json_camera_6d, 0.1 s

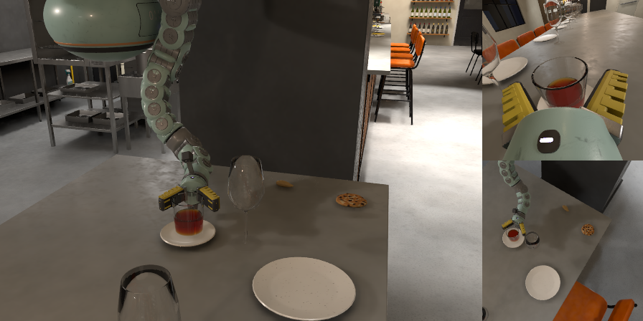R -127 110 1089, -5 43 -90, -100 -1 5, 87. Camera 565, 0 -93 -35
{"arm": {"position": [-0.127, 0.110, 1.089], "rotation": [-0.013, -0.903, -0.429, -0.999, -0.011, 0.053], "gripper": 0.087}}

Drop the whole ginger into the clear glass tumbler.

{"arm": {"position": [-0.127, 0.098, 1.089], "rotation": [-0.013, -0.904, -0.428, -0.999, -0.011, 0.053], "gripper": 0.087}}
